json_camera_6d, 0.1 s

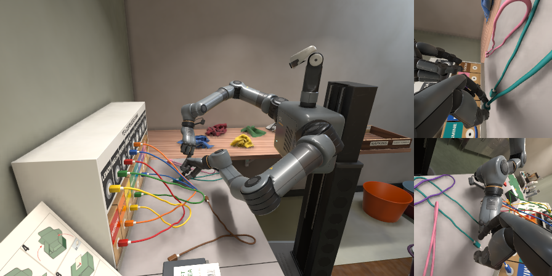R -107 83 1103, -34 86 39, 29 49 -82, 13, tips 17 26 123, 25 66 125, 6 44 75, -13 41 67. L -114 189 1035, -68 73 -1, 52 48 -71, 0, tips 15 -35 122, 25 -60 124, 6 -44 67, -13 -41 59. Base. Camera 567, 1 -94 -33
{"right": {"position": [-0.107, 0.083, 1.103], "rotation": [0.895, 0.160, 0.417, 0.294, 0.491, -0.820], "gripper": 0.013, "thumb": [0.017, 0.026, 0.123], "index": [0.025, 0.066, 0.125], "middle": [0.006, 0.044, 0.075], "ring": [-0.013, 0.041, 0.067]}, "left": {"position": [-0.114, 0.189, 1.035], "rotation": [0.509, 0.490, 0.708, 0.522, 0.478, -0.706], "gripper": 0.000, "thumb": [0.015, -0.035, 0.122], "index": [0.025, -0.060, 0.124], "middle": [0.006, -0.044, 0.067], "ring": [-0.013, -0.041, 0.059]}, "base": [0.000, 0.000, 0.000]}

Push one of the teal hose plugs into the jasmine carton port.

{"right": {"position": [-0.112, 0.113, 1.091], "rotation": [0.888, 0.320, 0.330, 0.147, 0.482, -0.864], "gripper": 0.013, "thumb": [0.017, 0.026, 0.124], "index": [0.025, 0.066, 0.125], "middle": [0.006, 0.044, 0.075], "ring": [-0.013, 0.040, 0.067]}, "left": {"position": [-0.076, 0.199, 1.017], "rotation": [0.505, 0.523, 0.687, 0.477, 0.495, -0.726], "gripper": 0.000, "thumb": [0.020, -0.050, 0.117], "index": [0.024, -0.044, 0.117], "middle": [0.006, -0.044, 0.064], "ring": [-0.013, -0.042, 0.058]}, "base": [0.000, 0.000, 0.000]}
